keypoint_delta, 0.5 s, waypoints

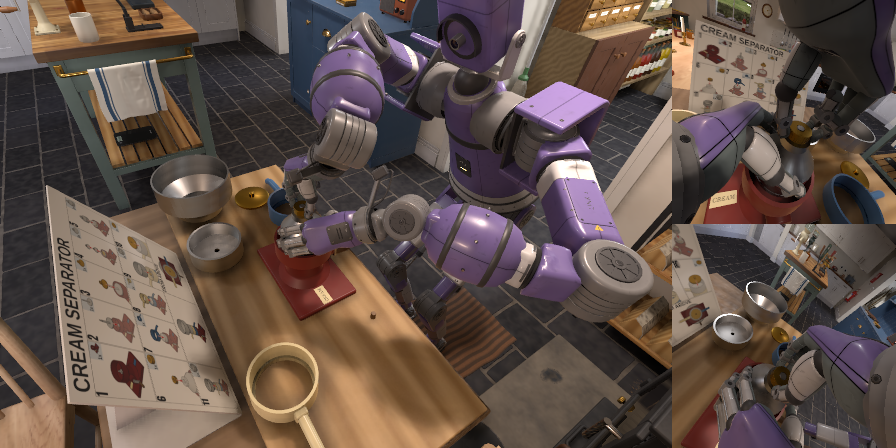R -46 455 528, 0 100 1, -55 -1 84, 27, tips 15 25 124, 24 67 125, 6 67 125, -10 42 57. L -43 506 524, -43 62 66, 84 1 54, 83, tips 15 3 125, 22 -94 126, 4 -96 126, -12 -92 121. Base. Camera 667, 3 69 73, 100 -4 0

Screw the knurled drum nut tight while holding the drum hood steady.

R500499500528499544474500452t500497500i500503500m500505501r500499504 L499501500489499493513500508t499482502i498508500m500506500r500504501 B500500500
